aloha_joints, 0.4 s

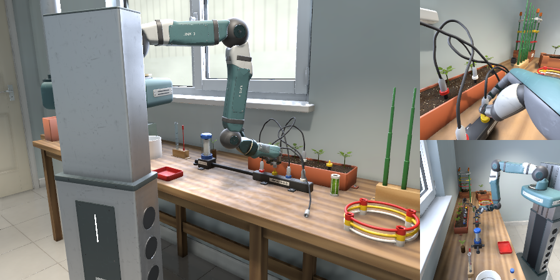R joints 50 78 111 -70 51, 423 -377 89, 69 -9 -72, 2 -99 15, 3, tips 16 34 124, 16 57 125, 7 45 63. Torso joints 793. Base. Camera -791 -603 459, 90 37 -22, 37 -93 -2
[0.873, 1.364, 1.931, -1.215, 0.887, 0.03, 0.016, 0.034, 0.124, 0.016, 0.057, 0.125, 0.007, 0.045, 0.063, 0.793, 0.000, 0.000, 0.000]

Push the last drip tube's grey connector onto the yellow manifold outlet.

[0.872, 1.364, 1.903, -1.123, 0.855, 0.00, 0.016, 0.043, 0.121, 0.017, 0.048, 0.122, 0.007, 0.045, 0.063, 0.793, 0.000, 0.000, 0.000]
